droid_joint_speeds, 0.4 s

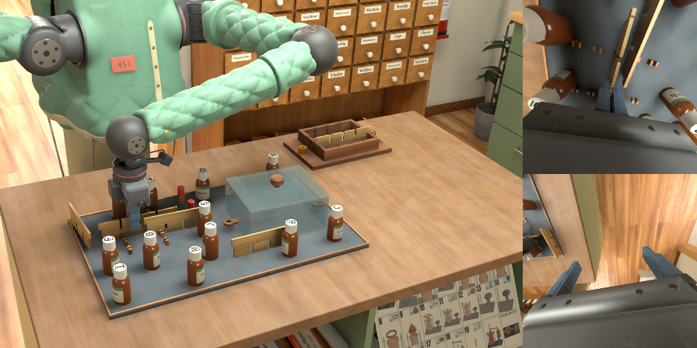R joints 0 111 10 107 113 -93 19, 598 -620 284, 0 0 -100, 0 -100 0, 110. L joints 99 4 -100 94 98 -80 -8, 657 -258 36, 0 0 -100, 99 -13 0, 4. Torso joints 528. Base. Camera 1794 -727 861, -71 50 -50, 56 83 4

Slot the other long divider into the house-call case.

[0.00, 0.00, 0.00, 0.00, 0.00, 0.00, 0.00, 0.00, 0.02, 0.00, 0.02, 0.00, 0.02, -0.03, -0.01, 1.00, 0.000, 0.000, 0.000, 0.000]
